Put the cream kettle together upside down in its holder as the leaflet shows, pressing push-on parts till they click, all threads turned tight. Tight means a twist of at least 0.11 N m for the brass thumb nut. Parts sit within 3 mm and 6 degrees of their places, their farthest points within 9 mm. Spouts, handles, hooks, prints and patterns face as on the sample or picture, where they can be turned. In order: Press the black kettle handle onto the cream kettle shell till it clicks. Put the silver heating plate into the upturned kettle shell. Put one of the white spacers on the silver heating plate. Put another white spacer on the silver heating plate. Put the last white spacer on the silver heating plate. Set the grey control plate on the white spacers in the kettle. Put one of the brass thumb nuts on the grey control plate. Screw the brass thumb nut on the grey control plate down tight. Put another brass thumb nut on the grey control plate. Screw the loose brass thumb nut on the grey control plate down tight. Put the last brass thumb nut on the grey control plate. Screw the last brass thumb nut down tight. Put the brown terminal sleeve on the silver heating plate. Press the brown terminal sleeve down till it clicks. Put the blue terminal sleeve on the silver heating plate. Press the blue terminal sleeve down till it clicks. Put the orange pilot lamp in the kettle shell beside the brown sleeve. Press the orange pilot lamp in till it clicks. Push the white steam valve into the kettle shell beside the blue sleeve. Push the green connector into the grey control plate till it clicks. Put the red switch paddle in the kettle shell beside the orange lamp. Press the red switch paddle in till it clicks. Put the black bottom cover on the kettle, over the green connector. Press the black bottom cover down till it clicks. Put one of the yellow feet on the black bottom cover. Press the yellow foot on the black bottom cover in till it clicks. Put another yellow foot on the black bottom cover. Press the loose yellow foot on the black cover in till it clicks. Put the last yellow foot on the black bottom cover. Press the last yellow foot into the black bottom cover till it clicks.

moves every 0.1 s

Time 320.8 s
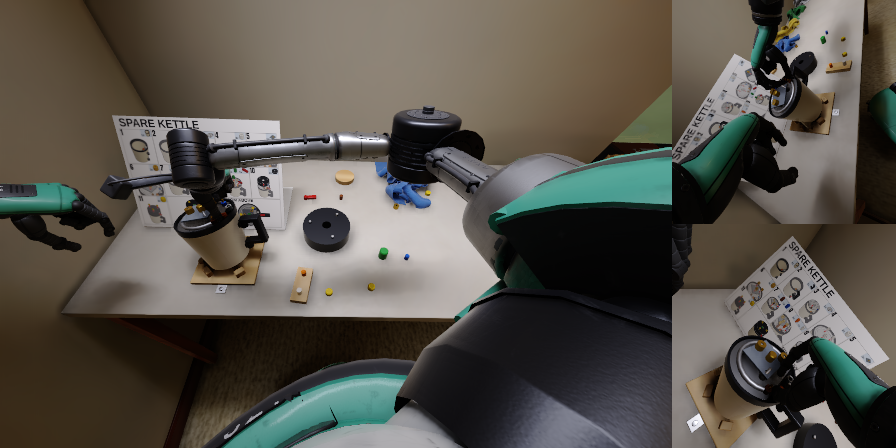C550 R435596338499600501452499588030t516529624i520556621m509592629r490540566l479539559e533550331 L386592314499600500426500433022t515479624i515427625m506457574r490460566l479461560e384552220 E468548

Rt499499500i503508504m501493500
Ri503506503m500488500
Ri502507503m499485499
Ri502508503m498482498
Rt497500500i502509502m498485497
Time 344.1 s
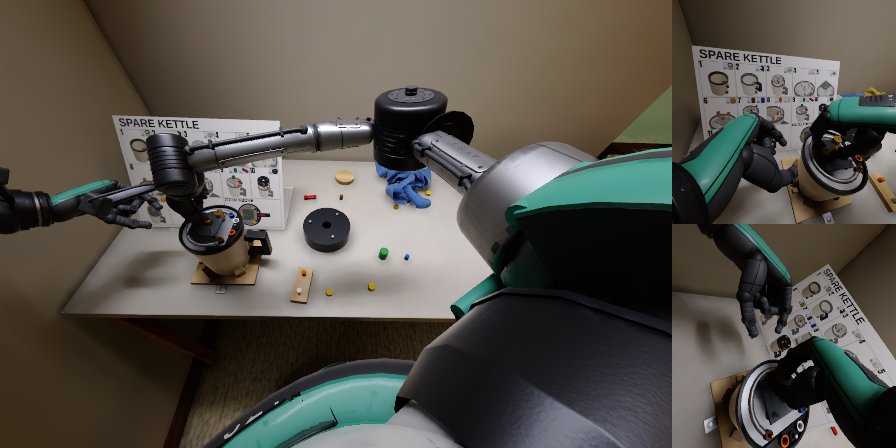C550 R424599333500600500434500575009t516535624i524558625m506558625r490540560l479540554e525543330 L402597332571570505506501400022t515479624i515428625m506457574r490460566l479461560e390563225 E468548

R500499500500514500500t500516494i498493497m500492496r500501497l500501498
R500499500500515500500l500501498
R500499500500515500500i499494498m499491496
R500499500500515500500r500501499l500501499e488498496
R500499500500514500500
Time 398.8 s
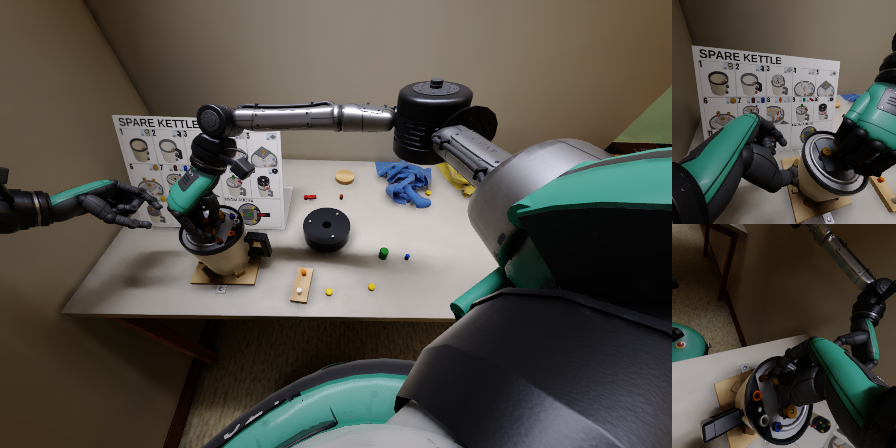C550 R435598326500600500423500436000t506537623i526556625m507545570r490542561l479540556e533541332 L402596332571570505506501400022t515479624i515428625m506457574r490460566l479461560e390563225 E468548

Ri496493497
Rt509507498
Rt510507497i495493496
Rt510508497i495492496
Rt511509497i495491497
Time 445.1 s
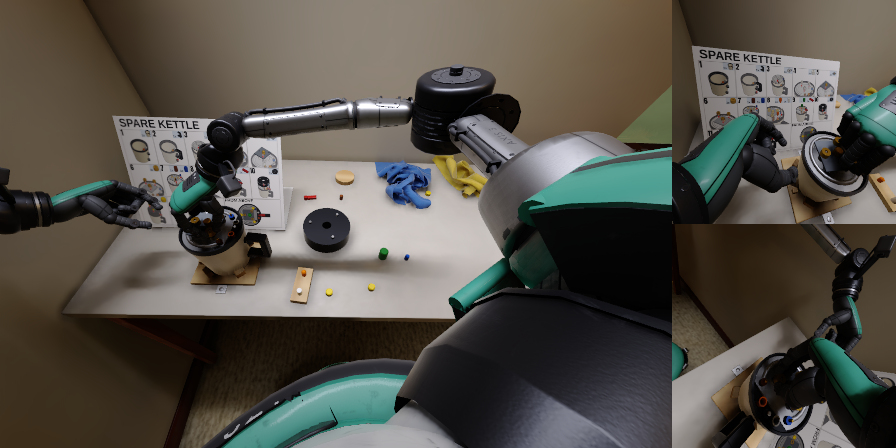C550 R435599326500600501406500466008t514536624i523558625m506559625r490543556l478542551e539537334 L402597332571570505506501400022t515479624i515428625m506457574r490460566l479461560e390563225 E468548

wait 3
Rt506519493i498491496m500491496
Rt502506498i499497499m500497499
R500499500t500499500i500501500m500501500
Rt500499500i500501500
Rt501499500i500502500m500502500
Rt501498500i500502500m500502500
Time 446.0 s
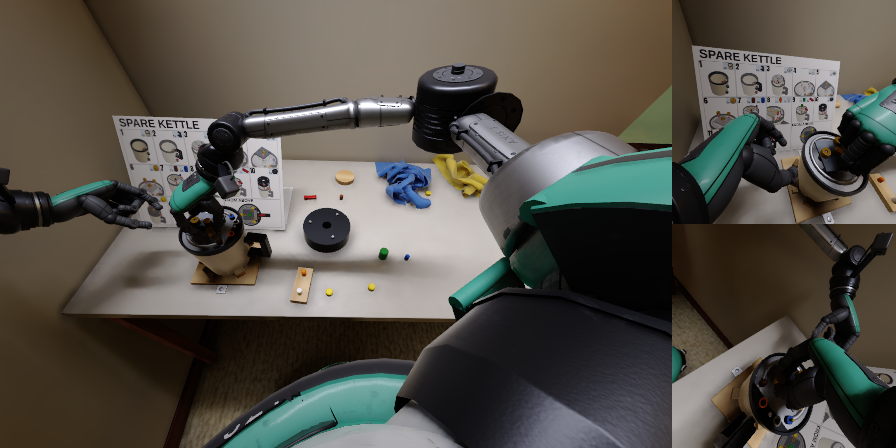C550 R435598326500600500405500468012t514533624i524560625m506561625r490543556l478542551e540537334 L402597332571570505506501400022t515479624i515428625m506457574r490460566l479461560e390563225 E468548

Rt501495500i500504500m500505500r500499501l500499501
Ri500505500r500500503l500500503
Rr500499504l500499504
Ri500502500r500499503
Rr500498506l501498504
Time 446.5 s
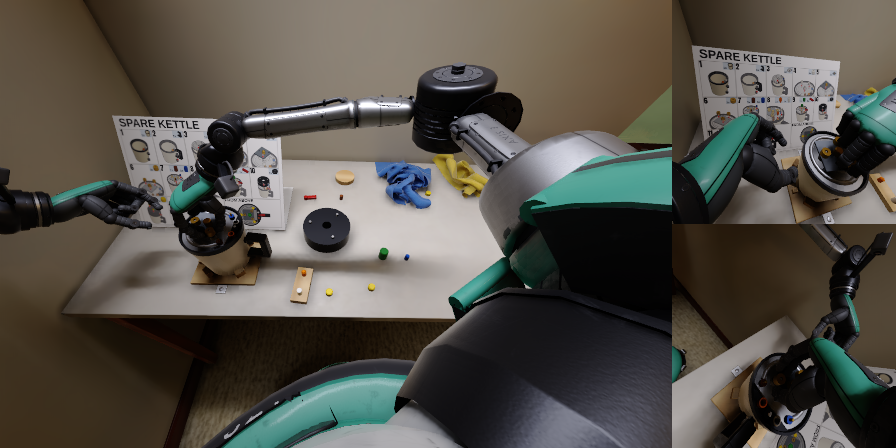C550 R435598326500600500405500468022t515529624i524566625m506565625r490542560l478541555e540537334 L402597332571570505506501400022t515479624i515428625m506457574r490460566l479461560e390563225 E468548

hold
Rr500499504l501499503
hold
R500499500500499500500r500500501l500500502
R500499500500493500500r500500501
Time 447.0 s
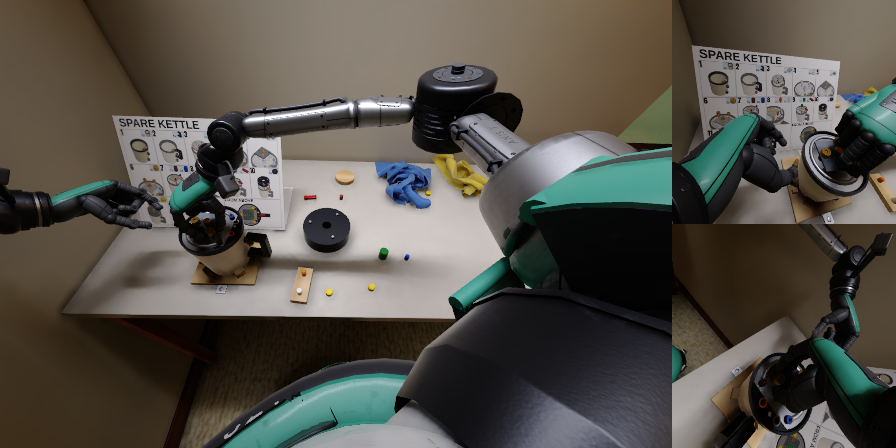C550 R435598326500600500406500466022t515528624i524566625m506565625r490540565l478539559e540537334 L402597332571570505506501400022t515479624i515428625m506457574r490460566l479461560e390563225 E468548

R500500500500486500500
R500500500500481500500
R500500500500480500500
R500500500500481500500
R500500499500481500500
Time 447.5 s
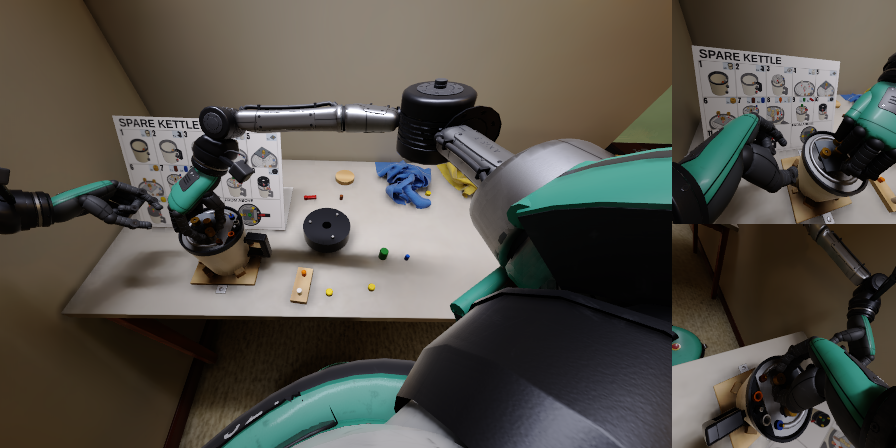C550 R435598326500600500422500438022t515528624i524566625m506566625r490540566l478539560e535541333 L402597332571570505506501400022t515479624i515428625m506457574r490460566l479461560e390563225 E468548

R500500500500481500500
R500500500499481500500e482502497
R499500500500481500500
R499500500500481500500
R500499500500483499500
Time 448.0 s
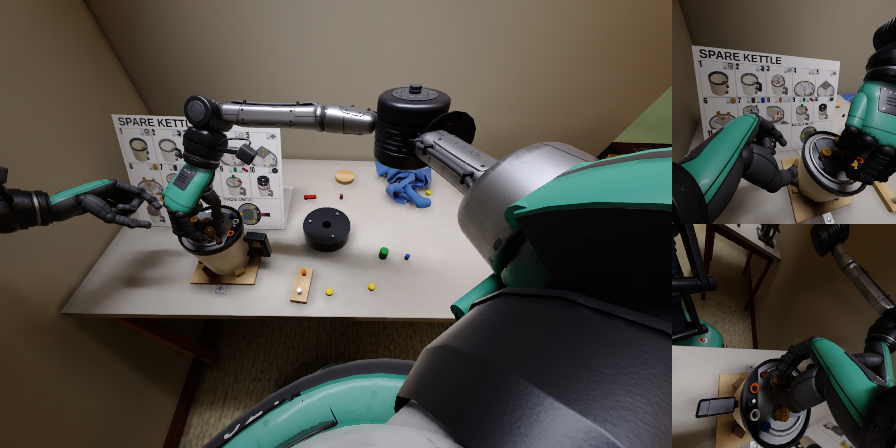C550 R434598326500600500447499415022t515528624i524566625m506566625r490540566l478539560e526543330 L402596332571570505506501400022t515479624i515428625m506457574r490460566l479461560e390563225 E468548

R500500500500485499500
R500500500500487500500
R500500500500489500500
R500500500500492500500
R500499500500494500500
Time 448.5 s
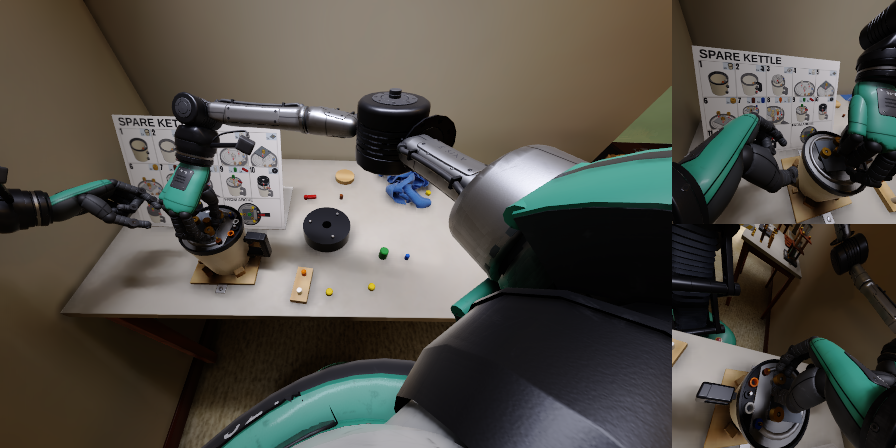C550 R434598326500600500465500406022t515528624i524566625m506566625r490540566l478539560e519543328 L402596332571570505506501400022t515479624i515428625m506457574r490460566l479461560e390563225 E468548

hold
hold
hold
R500500499501500500500t500501500i500498500m500498500
R499501499t500504500i500493500m500496500
Ri500496500m500496500
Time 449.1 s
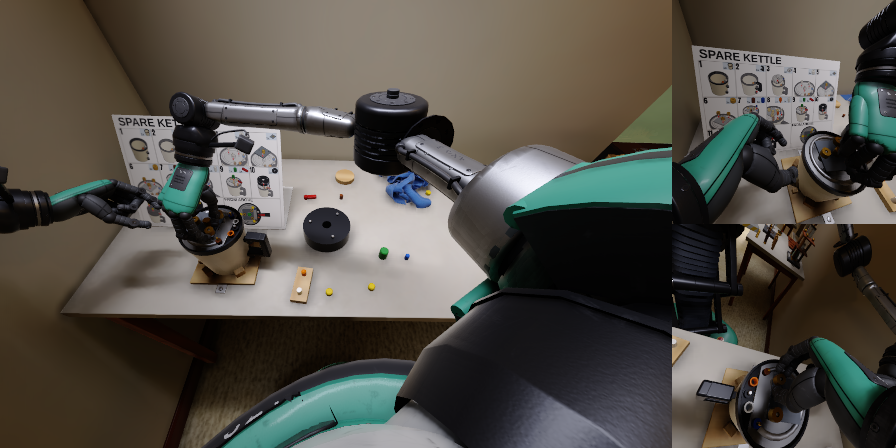C550 R434598326500600500467500406019t515530624i524563625m506564625r490540566l478539560e518543328 L402596332571570505506501400022t515479624i515428625m506457574r490460566l479461560e390563225 E468548

R500500499i500496500m500495500
Rt500503500i500496500m500495500
hold
Ri499499499m500499499
Rt502513496i498495498m500495497r500500498l501500498
Rt503523491i498490496m500490495r500500497
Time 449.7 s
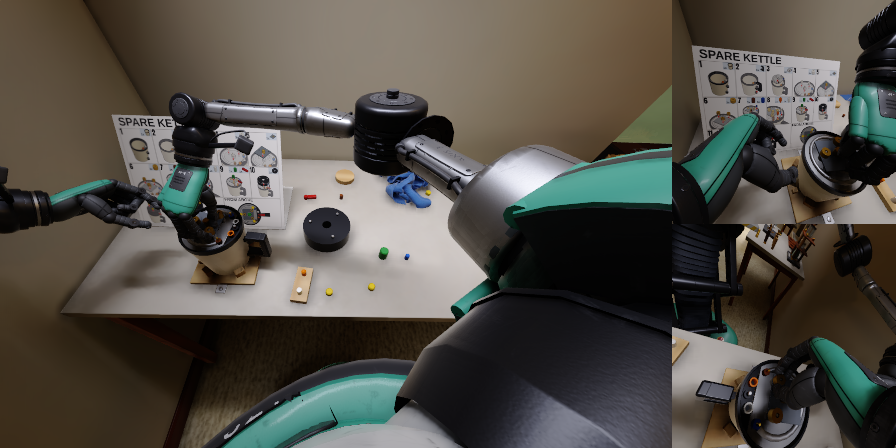C550 R434598326500600501467500406011t515533624i523559625m506558625r490540566l478539560e518543328 L402596332571570505506501400022t515479624i515428625m506457574r490460566l479461560e390563225 E468548

Rt503526489i498488495m499489494l501501497
R500499500500501500500i498487495m499488495r500500497
R500499499500506500500r500500497l501500497
R500499499500511500500l500500498e511496505
R500499499500514500500r500500497l500500498
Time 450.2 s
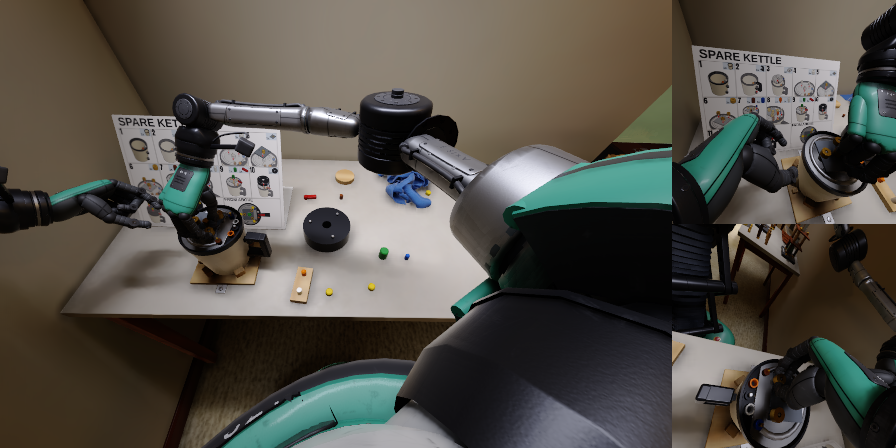C550 R434598326500600500459500409008t514535623i524557625m505557625r490540561l479540555e521543329 L402596332571570505506501400022t515479624i515428625m506457574r490460566l479461560e390563225 E468548

R500499500500515500500t504525490l500500498
R500500500500515500500
R500499500501514500500m500488494r500501497l500501498
R500499500501511500500
R500499500500507500500
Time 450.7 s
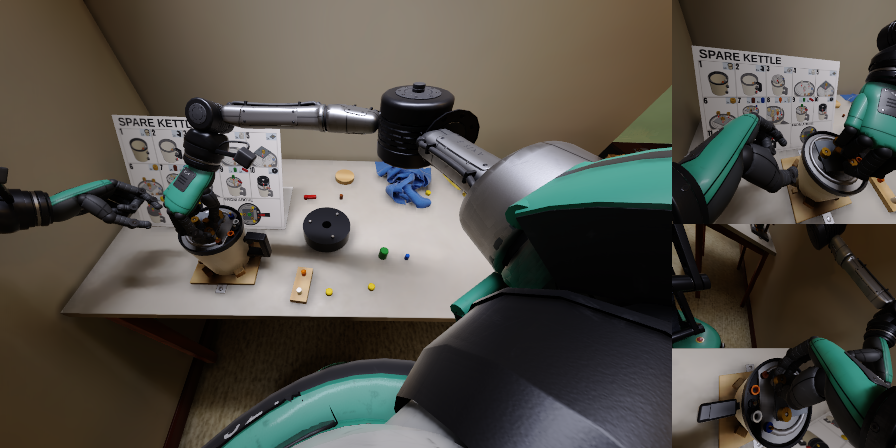C550 R434598326500600501439501421007t512535623i524557624m506558625r490541557l478541552e528542331 L402596332571570505506501400022t515479624i515428625m506457574r490460566l479461560e390563225 E468548

R499500500500505500500t508524490r500501499l500501499
R500500500500505500500
R500499500500505500500
R500499500500505500500t508525490r500501499
R500499500500505500500
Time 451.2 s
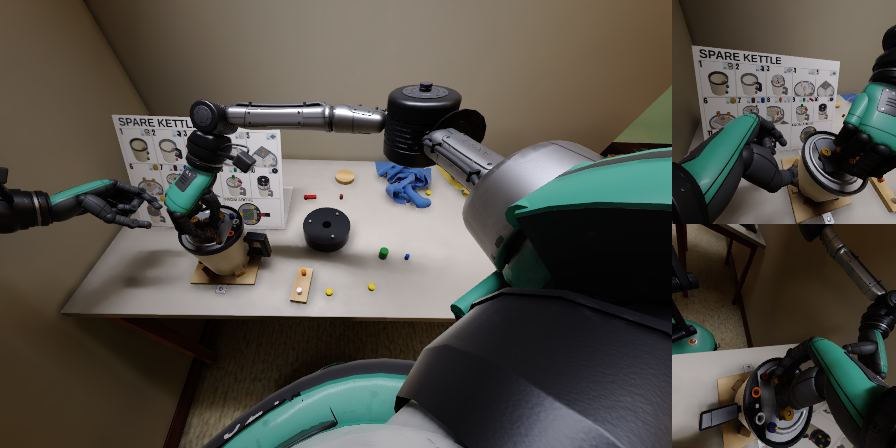C550 R434598326500600501432501426007t512535623i524557624m506558625r490542556l478542551e530542332 L402596332571570505506501400022t515479624i515428625m506457574r490460566l479461560e390563225 E468548

R500499500500505500500
R500499500500505500500
R500499500500506500500
R500499500500506500500t509525489m499487493
R500500500500505500500
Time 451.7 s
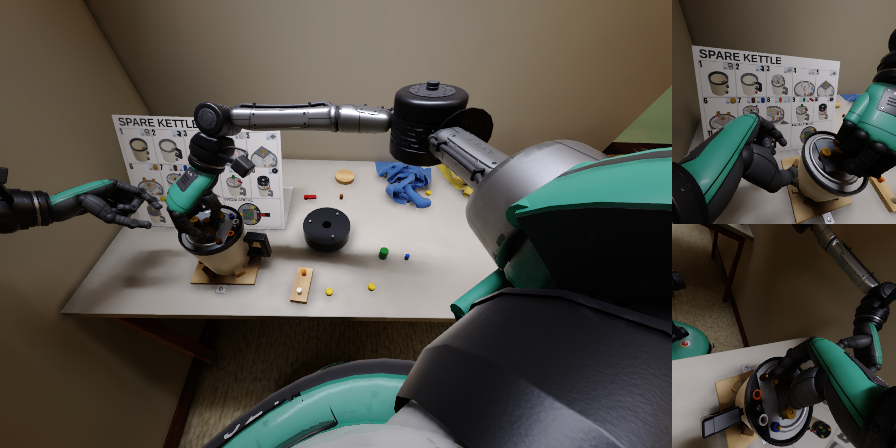C550 R434598326500600500426500433007t512535623i524557624m506558625r490543556l478542551e532542332 L402596332571570505506501400022t515479624i515428625m506457574r490460566l479461560e390563225 E468548

R499500500500505500500
R499499500500505500500
R500499500501505500500t510525490
R500499500501505500500
R500499500500505500500e504495501
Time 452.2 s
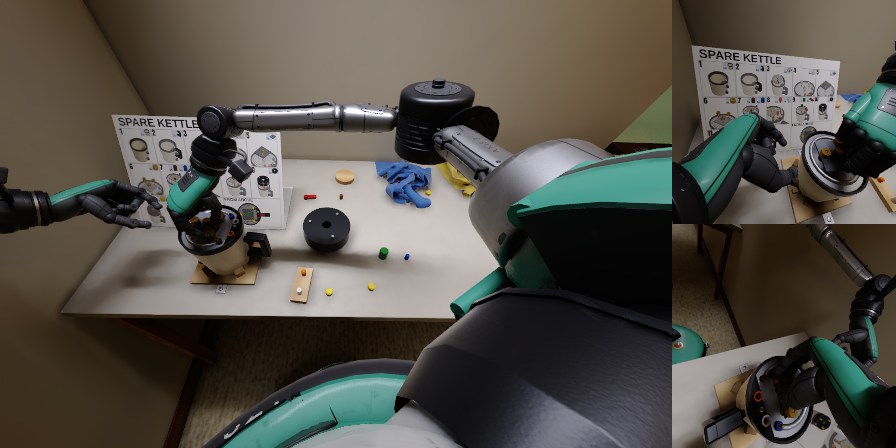C550 R435598326500600501420501439007t512535623i524557625m505557624r490543556l478542551e534541332 L402596332571570505506501400022t515479624i515428625m506457574r490460566l479461560e390563225 E468548

R500499500500505500500
R500499500500506500500
R500500500500499500500
Rt511525489i497488495
hold
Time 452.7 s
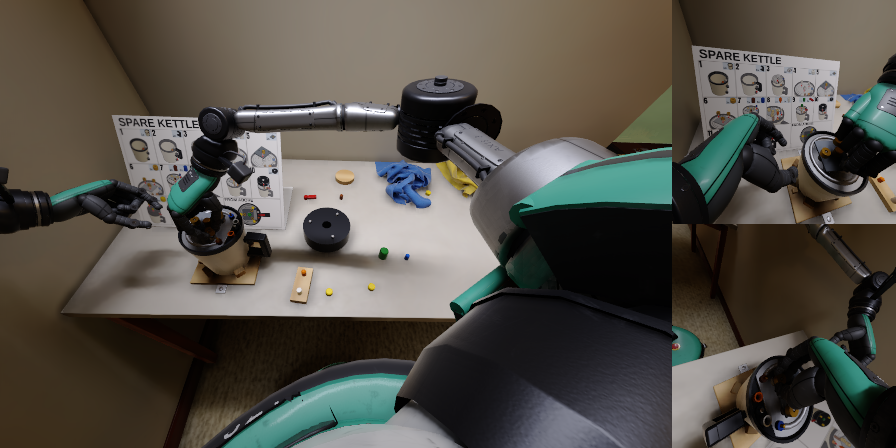C550 R434599326500600501419500441007t513535623i524557625m505557624r490543556l478542551e535541333 L402596332571570505506501400022t515479624i515428625m506457574r490460566l479461560e390563225 E468548

hold
hold
R500499500500504500500
R500499499500508500500
R500499499500510500500
R500499499500510500500
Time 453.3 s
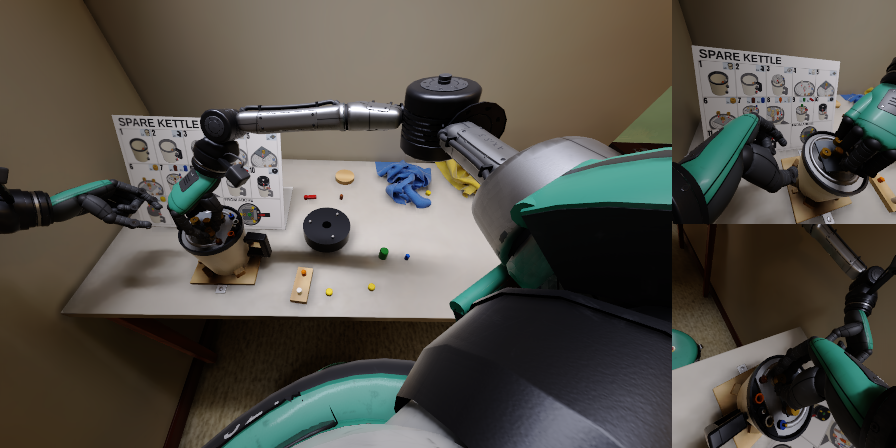C550 R435599325500600501415500448007t513535623i524557625m505557624r490543556l478542551e536540333 L402596332571570505506501400022t515479624i515428625m506457574r490460566l479461560e390563225 E468548

R500499499500509500500
R500499500500508500500
hold
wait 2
R500499499t506513496i498493498m501494498
Rt499500500i500499500m500499500
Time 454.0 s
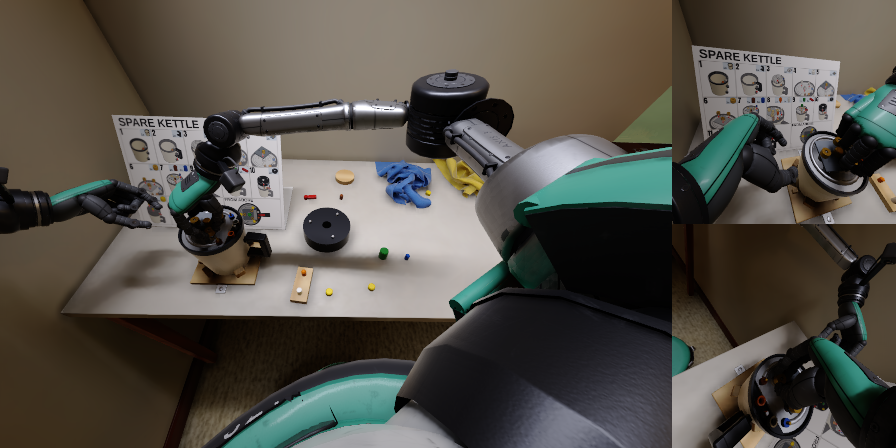C550 R435599325500600500410500457008t513535623i524557625m505558625r490543556l478542551e538539333 L402596332571570505506501400022t515479624i515428625m506457574r490460566l479461560e390563225 E468548

R500499499500500500500t500499500i500501500m500501500
Rt501499500i500502500m499501500
Rt502499500i500503500m500502500
R500498500t501498500i500503500m500503500
R500495500t502496500i500505500m500505500r500500503l500499501
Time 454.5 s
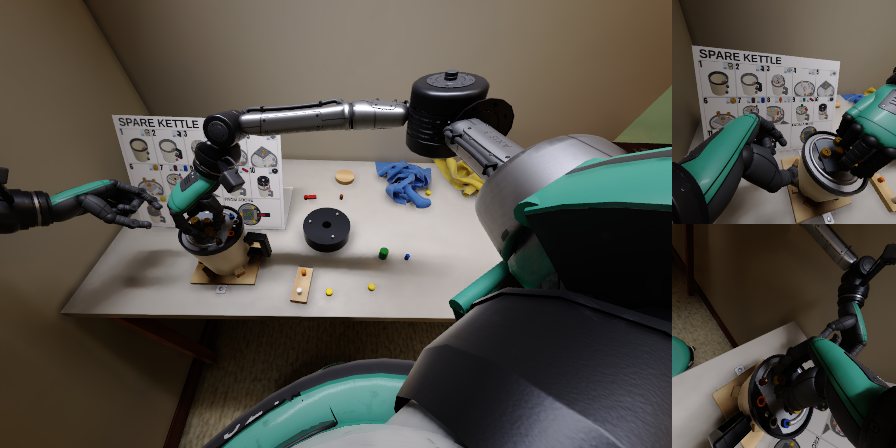C550 R434598325500600500410500457014t513532624i524560625m505561625r490543556l478542551e538539333 L402596332571570505506501400022t515479624i515428625m506457574r490460566l479461560e390563225 E468548

R500491500t502496500m501504500r500499504l501497503
R500488500r500498507l501498505
R501488499i499502500m501501500l501499503
R501492499m501501500r500500504l500500502
Rr500500502l500500502
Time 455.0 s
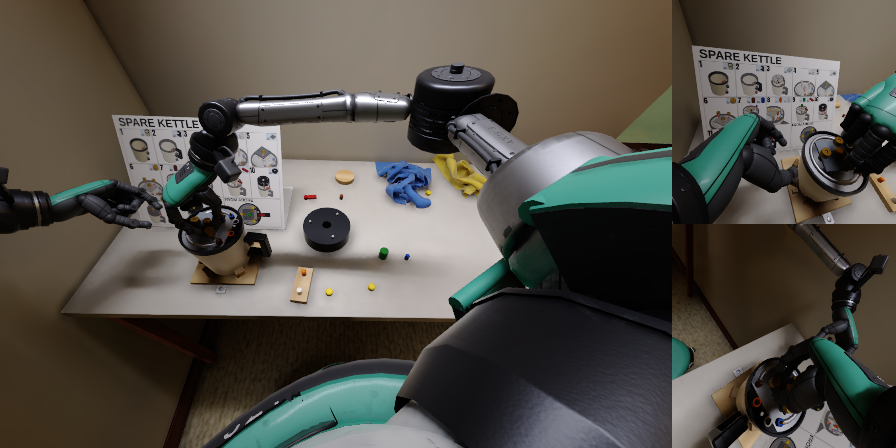C550 R435593325500600500410500457022t515528624i524565625m506565625r490541563l479539556e538537334 L402596332571570505506501400022t515479624i515428625m506457574r490460566l479461560e390563225 E468548

Rr500500502
hold
Rr500500501l500500501
Rt500496502i500506502m500497498
Rt500484503i498519503m499485486
Rt500471501i496532501m499477467l501500501
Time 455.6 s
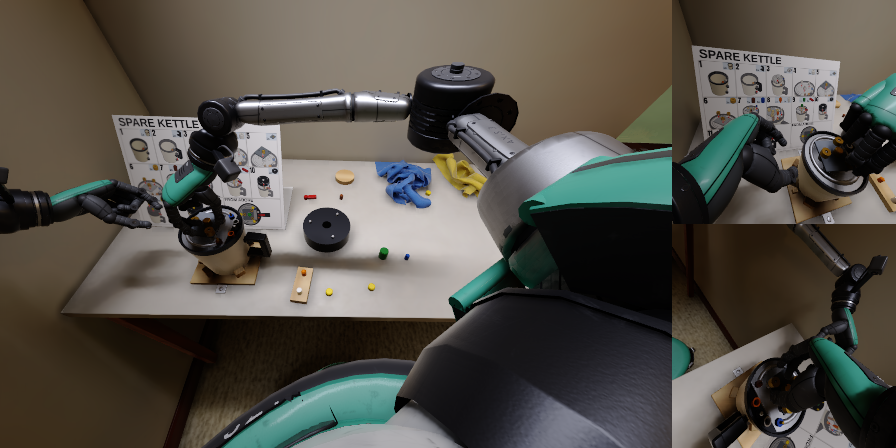C550 R435593325500600500410500457034t514518626i523579628m506555616r490541565l478539558e538537333 L402596332571570505506501400022t515479624i515428625m506457574r490460566l479461560e390563225 E468548

Rt501467498i495532497m499482460r500500501
Rt501475496i494521495m501493469
Ri495509497l500500501
Rm501500494
Rm500501496
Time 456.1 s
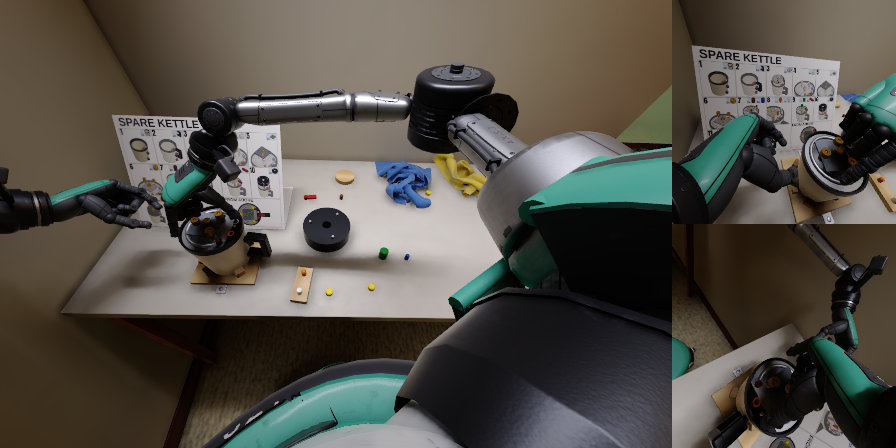C550 R435593325500600500410500457071t515488623i515605624m506542577r490541566l479539560e538537333 L402596332571570505506501400022t515479624i515428625m506457574r490460566l479461560e390563225 E468548

Rm500501496
hold
hold
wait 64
R505495505500501500500t500508502i500497501
R511491511500502500500t500514502i500492502
